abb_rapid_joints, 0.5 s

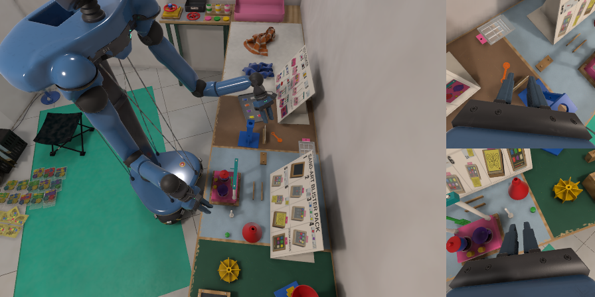R joints 20 4 115 15 -82 160, 564 -324 153, 64 3 -77, 5 -100 -1, 16. L joints 12 26 88 25 -87 139, 681 249 161, 48 -34 -81, -57 -82 1, 30. Torso joints 694. Base. Camera 779 -630 1191, -21 50 -84, 94 35 -3
T_ROB_R: MoveAbsJ [20.4,4.1,115.1,15.3,-81.9,160.2], vmax, fine, tool0;
T_ROB_R: g_MoveTo 15.7;
T_ROB_L: MoveAbsJ [11.6,26.2,87.8,25.1,-87.4,138.6], vmax, fine, tool0;
T_ROB_L: g_MoveTo 29.8;
Set_torso [694.3];
Set_base [0.0,0.0,0.0];

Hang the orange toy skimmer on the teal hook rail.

T_ROB_R: MoveAbsJ [20.2,4.1,115.2,15.2,-81.9,160.3], vmax, fine, tool0;
T_ROB_L: MoveAbsJ [11.8,35.4,55.5,26.7,-67.2,127.5], vmax, fine, tool0;
Set_base [0.1,-0.1,0.0];
